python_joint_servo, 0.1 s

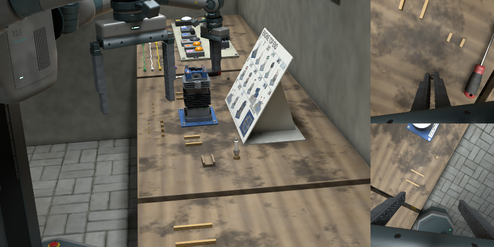R joints 116 35 -106 52 -73 102 -125, 731 -403 349, 0 0 -100, -64 -77 0, 128. L joints 76 94 -84 88 -89 82 55, 409 738 72, 0 0 -100, -87 49 0, 9. Torso joints 658. Base. Camera 1329 -1380 734, -42 83 -36, 90 43 -6
right.servo_j([2.027, 0.617, -1.856, 0.904, -1.268, 1.785, -2.176])
right.gripper.move(0.128)
left.servo_j([1.327, 1.636, -1.458, 1.534, -1.555, 1.433, 0.956])
left.gripper.move(0.009)
torso.move(0.658)
base.move(0.000, 0.000, 0.000)

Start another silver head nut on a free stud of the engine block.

right.servo_j([2.027, 0.617, -1.856, 0.902, -1.268, 1.785, -2.176])
left.servo_j([1.375, 1.616, -1.367, 1.673, -1.562, 1.573, 1.296])
left.gripper.move(0.000)
